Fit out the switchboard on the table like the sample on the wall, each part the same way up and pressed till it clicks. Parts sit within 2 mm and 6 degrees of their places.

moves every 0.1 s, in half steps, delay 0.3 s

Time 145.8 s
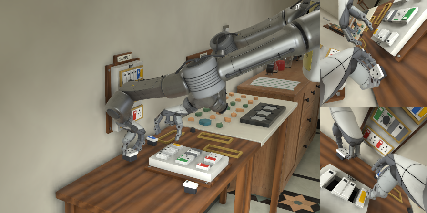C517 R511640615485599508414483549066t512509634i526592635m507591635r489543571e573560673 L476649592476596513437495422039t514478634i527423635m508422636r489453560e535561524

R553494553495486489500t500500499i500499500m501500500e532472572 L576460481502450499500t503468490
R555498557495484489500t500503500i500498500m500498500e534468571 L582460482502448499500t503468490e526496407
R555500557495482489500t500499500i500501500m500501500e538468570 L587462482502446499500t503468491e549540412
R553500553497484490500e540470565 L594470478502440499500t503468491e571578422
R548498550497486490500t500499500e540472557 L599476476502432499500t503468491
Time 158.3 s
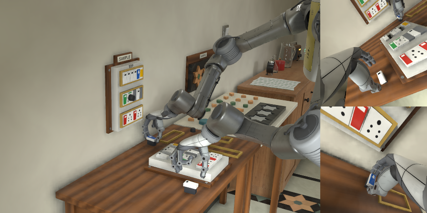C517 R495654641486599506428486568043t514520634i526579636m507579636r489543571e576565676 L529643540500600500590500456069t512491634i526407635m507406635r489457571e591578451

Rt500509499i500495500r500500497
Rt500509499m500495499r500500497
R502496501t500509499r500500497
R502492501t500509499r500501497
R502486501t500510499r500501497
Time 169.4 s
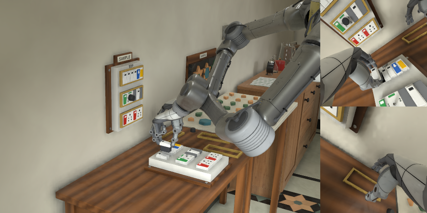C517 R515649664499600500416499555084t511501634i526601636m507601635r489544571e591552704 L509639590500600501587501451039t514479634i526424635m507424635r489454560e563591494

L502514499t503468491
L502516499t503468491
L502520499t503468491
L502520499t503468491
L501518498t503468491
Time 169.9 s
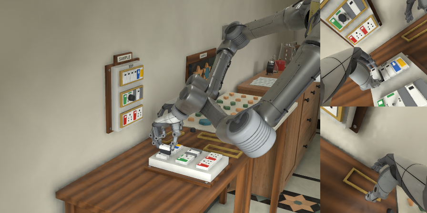C517 R515649664499600500416499555084t511501634i526601636m507601635r489544571e591552704 L509642590500600501587501451039t514479634i526424635m507424635r489454560e564592494

L503512497t503468491
Lt503468491
Lt503468491
L502502499t503468491
R502500499t500502500i500499500m500498500 Lt502475494i499512497m499511496
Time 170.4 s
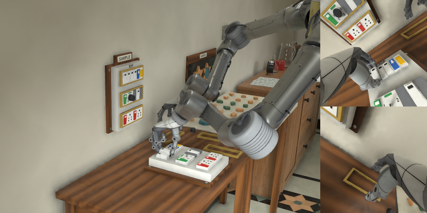C517 R516649664498600500416499555084t511501634i526601636m507601635r489544571e591552704 L509646590500600501587501451039t514479634i526424635m507424635r489454560e565594495

R502508499t501506500i500496500m500495500 Lt500491499i500504499m500504499
R502518499i500496500 L501498498t500501500i500499500m501500500
R502528499t501505500i500496500m500495500e494516487 Lm500499500
R504536499t501505500i500496500m500495500 Li500499500
R501532498t501505500i500496500m500495500 L502496499t500500499m500499500
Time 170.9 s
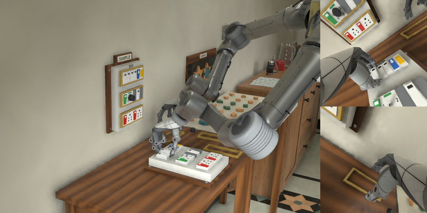C517 R515650664499600500416499555080t511503634i526599636m507599635r489544571e591552703 L509647590500600501587501451040t514480634i526424635m507423635r489454560e566594495

R502524499t501505500i500496500m500495500 L502494499t500502500i500497500m500497500
R502514499t501505500i500495500m500495500 L502488499t499505500i499492500m500492500r500501503
R502508499t501505500i500495500m500495500 L500482500t499507500i500490500m500490500r500501506e489488497
R501502498500500500500i500495500m500495500 L497472503502500501500t499508500i500489500m500490500r500501507
Ri500495500m500495500 L491470505504500505500t499506500i500492500m500492500r500501506
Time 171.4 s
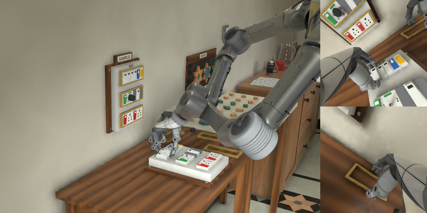C517 R516658664499600500416499555064t512511634i526593636m507591635r489544571e591558701 L509647590500600501587501451045t513482634i526421636m507421636r489454560e565594495

Rt501505500i500495500m500495500 L475478514507502515500r500501505
R502502499t500500501i500495500m499500500 L461488524508502520500t500501500r500501504
Rt500502500i500499500m500499500 L467498522508502519500
Rt500507500i500498500m500497500r500500499 L479506515506500513500
Rt501511499i499496499m500495499r500500497 L491520505504500507500
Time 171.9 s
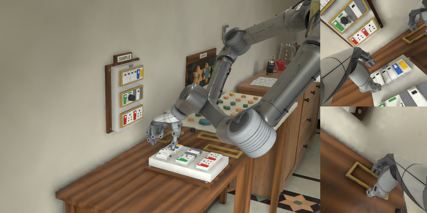C517 R515659664499600500416499555056t512513634i526585636m507585635r489544571e591558700 L506641592495600504587507451068t512491634i526407636m507407636r489456569e564593494

Rt501512499 L498530501
R502500499t501512499i499495499m500495499r500500497 L502530499
R500496500t501511499m500494499r500500497 L503532497
R500488500t500511499r500500497 L501526498
R500482500t500511499r500500497 L501522498t500499501
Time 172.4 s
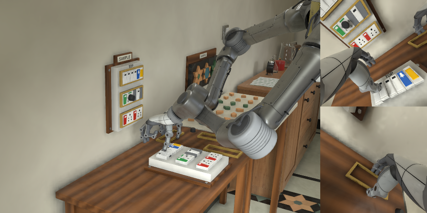C517 R516659664499600500416499555054t513515634i525585635m507585635r489544568e591558700 L500643595486599508585517450068t512491633i525407636m507407636r489456571e566595498

R498482501t500511499r500501497 L501508498e503504497
R498484499t500511499r500501497 L501492498e500500494
Rt500511499r500501497 L501482498
R504492499t500511499 L504474499
Rt500511499r500501498
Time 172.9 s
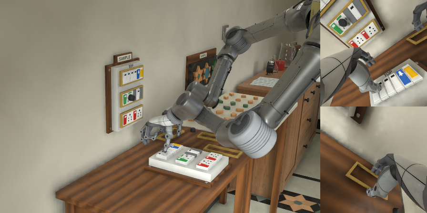C517 R516656664499600500416499555054t513514634i525584635m507584635r489544564e591557701 L500644595487599507585515450068t512491634i525407636m507407636r489456571e565595498

Rt500511499r500502499 L504492499
Rt500511499i500495500
Rt500511499
Rt500511499 L502498499
Rt500511499
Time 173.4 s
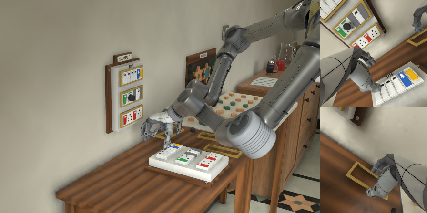C517 R516655664499600500416499555054t513514634i525584635m507584635r489546560e591556702 L500640595485599509585517450068t512491634i525407636m507407636r489456571e565594497

R502494493t500511499 L500494492500504500500t499504500i500496500m500496500
R502488480t500511499 L496488480499510498500t499508500i500492500m500493500
R499476456t500511499e478492482 L487486458496524495500
R498462430502498499500t500511499e467486472 L480490433494540493500
R497454405t500511499e456488459 L472494408493552492500
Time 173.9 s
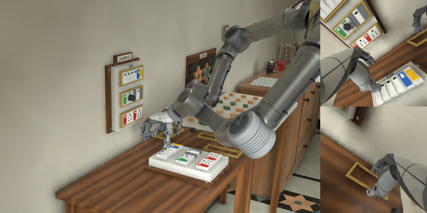C517 R516655663499600500416499555054t513514634i526584636m507584635r489547560e591556702 L500640595485599509585517450070t512492634i525406636m507406636r489456571e564594496

R498456390499498498500t500511499e453494449 L466496393490562488500
R498462384499496498500t500511499e452500439 L465494391488564489500
R498476390499496498500t500511499e455508432 L469492405491554492500
R498488396499496498500t499511499e460514429 L474492420492542494500e449378503
R499494392t499511499e461518420 L481494443493530496500e470432511
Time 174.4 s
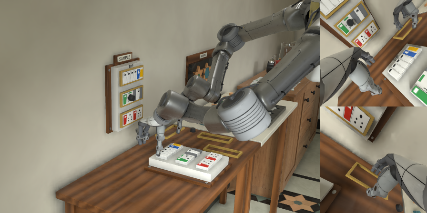C517 R515646644499600500416499554054t513514634i526584636m507584635r489547560e582553694 L494639576494600506559508420083t510499634i525399636m507400636r489456571e553570477

R499496385500496500500t499511499e463520411 L490494466495522497500
R501498391t499511499e470520413 L497496484498512499500
R499496406t499511499e479518423
R499498435498498501500t499511499e485510444
R502498464t499511499e492506467
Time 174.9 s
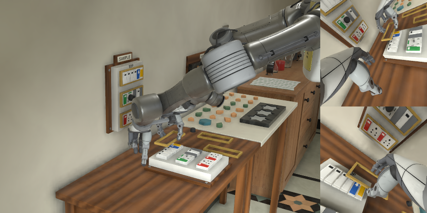C517 R514643613501600500414500551054t513514634i526584636m507584635r489547560e571557674 L488638557500600501527501404084t510499634i525399636m507400636r489456571e542543474

R502498487t499511499
Rt499511499
Rt499511499 L504498501
Rt499511499
Rt499511499
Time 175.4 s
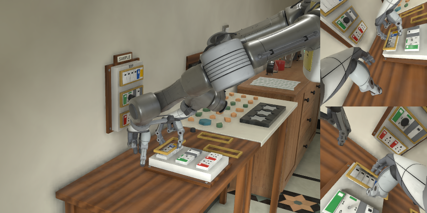C517 R513643597501600500413501550054t513514634i526584636m507584635r489547560e568559661 L488638557500600500525500403084t510499634i525399636m507400636r489456571e542543475

Rt499511499
Rt499511499
Rt499511499 L505496503
Rt499511499
Rt499511499
Rt499511499 L503498503
Rt499511499
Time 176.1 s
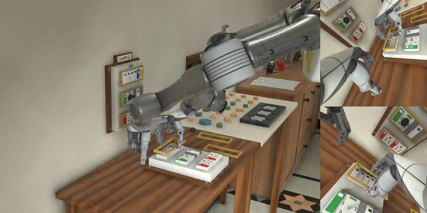C517 R513643597501600500413501550054t513514634i526584636m507584635r489547560e568559661 L488638557500600500525500403084t510499634i525399636m507400636r489456571e542543475

Rt499511499
Rt499511499
Rt499511499
Rt499511499
Rt499511499
Rt499511499m500495499
R502498501496500501500t499511499
R503502503t499511499
R503508503t499511499
R502510501498500501500t499511499
R502510499t499511499
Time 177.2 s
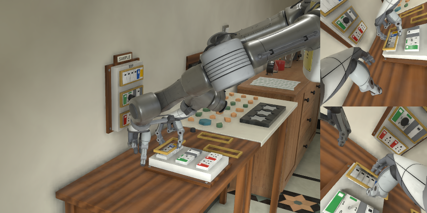C517 R513643597500600498413501550054t513514634i526584636m507584635r489547560e568559662 L488638557500600500525500403084t510499634i525399636m507400636r489456571e542543475

R502508501t499511499
R504508501t499511499
R502506501t499511499
R502506501t499511499
R502506501t499511499
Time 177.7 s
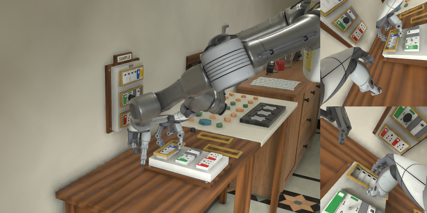C517 R513646597500600498413501550054t513514634i526584636m507584635r489547560e569561662 L488638557500600500525500403084t510499634i525399636m507400636r489456571e542543475

R502504501t499511499
R502502501t499511499
R502502501t499511499
Rt499511499
Rt499511499
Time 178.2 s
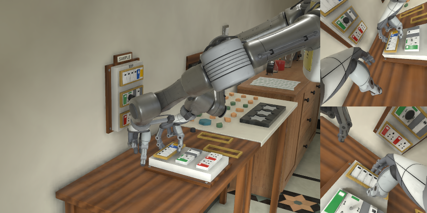C517 R513648597500600498413501550054t513514634i526584636m507584635r489547560e570563661 L488638557500600500525500403084t510499634i525399636m507400636r489456571e542543475

Rt499511499
Rt499511499
Rt499511499
Rt499506500i500497500m500497500
Rt500501500i500499500m500499500
R502496501t500499500i500501500m500501500
hold
R502494501t500499500i500501500m500501500
Ri500502500m500501500
R502494501t500497500i500504500m500503500
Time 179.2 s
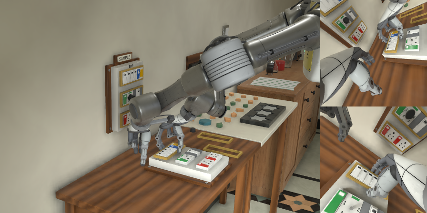C517 R513648597500600498413501550056t512513634i526585636m507585636r489547560e570563661 L488638557500600500525500403084t510499634i525399636m507400636r489456571e542543475

R502490501t500498500i500504500m500504500r500499503
R502488501t500499500r500499505
R502486501t500501500r500499506
R502488501r500499506
Rr500499505
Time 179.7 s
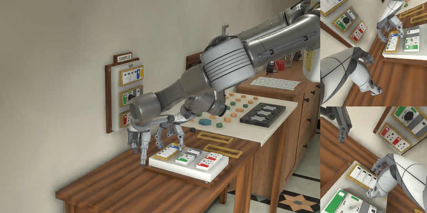C517 R513646597500600498413501550063t512510634i526589636m507589636r489546562e570562662 L488638557500600500525500403084t510499634i525399636m507400636r489456571e542543475

Rr500498504
hold
hold
Rt501503500i500497500m500497500
R502500501502500499500t501507500i500494500m500495500
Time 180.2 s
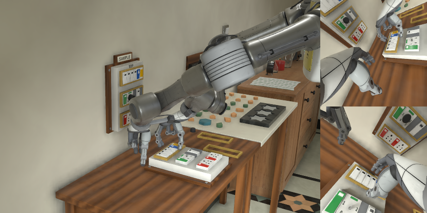C517 R513645597500600498413501550062t512511634i526590636m507590636r489544571e569562662 L488638557500600500525500403084t510499634i525399636m507400636r489456571e542543475

R502500499t502509500i500495500m500495500
R500500500502500501500t501504500i500495500m500494500
R500500500502500501500t501503500i500495500m500494500
R502502499t500501500i500498500m500499500
R502506501t500506499i499496499m500498499r500500499e495498489
R502514501t500501500i500499500m500499500r500500501
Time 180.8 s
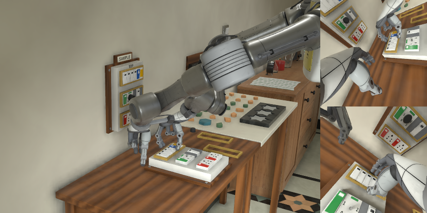C517 R513645597500600499413500550048t513519634i526583636m507583636r489543571e569562661 L488638557500600500525500403084t510499634i525399636m507400636r489456571e542543475

R502522501500500500500t500501500i500498500m500498500r500500501
R504528501t500506500i500497500m500496500r500500499
R504530501t500508499i500496499m500496499r500500497
R504526501t500509499m500495499r500500497
R504510501t500510499r500500497
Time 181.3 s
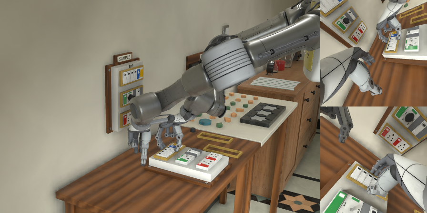C517 R513647597500600500413500550043t514521634i526579635m507580635r489543572e569562660 L488638557500600500525500403084t510499634i525399636m507400636r489456571e542543475

R504492501t500510499i499496500r500500497
R504482501
R504474501t500509499r500500497
R507480502t499496500i501504500m500503501r500500505
R505492503t499493501
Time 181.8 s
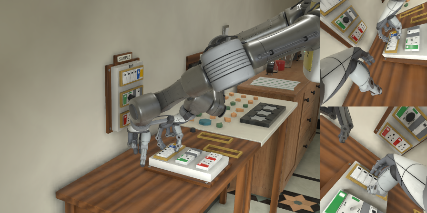C517 R513647597501600500413501550039t514522634i525577635m507579635r489543566e569562660 L487639557500600500525500403084t510499634i525399636m507400636r489456571e542543475

hold
hold
L502498501
R506496505500498500500t500497500i500503500m500502500
R514490512500492500500t499494500i500506500m500506500
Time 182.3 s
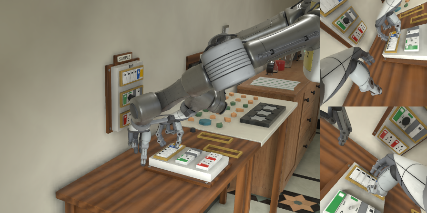C517 R513644597500600500413500550041t514523634i526579635m507580635r489543571e569561661 L488638557500600500525500403084t510499634i525399636m507400636r489456571e542543475

R523486529500482500500t499491500i500509500m500509500
R540488551500468500500t498490500i500510500m500510500
R557492571498454501500t498489500i500511500m500511500e530464606
R572496587498440501500t498489500i500511500m500511500e546454624
R579498597500432500500t499491500i500508500m500509500e562448632
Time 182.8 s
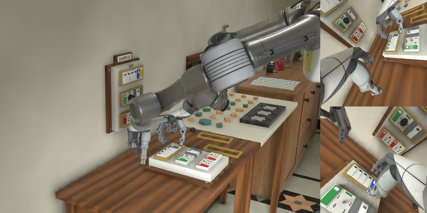C517 R516642601500600500409500541056t513515634i526587635m507587635r489543571e570559666 L488638557500600500525500403084t510499634i525399636m507400636r489456571e542543475

R582500601500428500500e576446628
R584500598499426498500e583442617
R584500598499426498500e590442605
R582500601498426499500e594446591
R583500602498426499500
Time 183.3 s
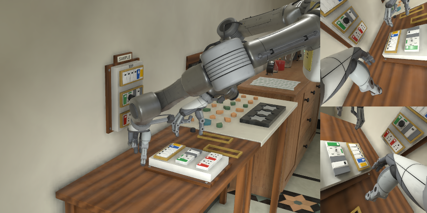C517 R535641625499600501401499484083t511502634i526600635m507601635r489543571e584547698 L488638557500600500525500403084t510499634i525399636m507400636r489456571e542543475

R582500601499430498500
R576502592499436498500
R566508580499446496500
R547520559499462498500
R530526537499476498500
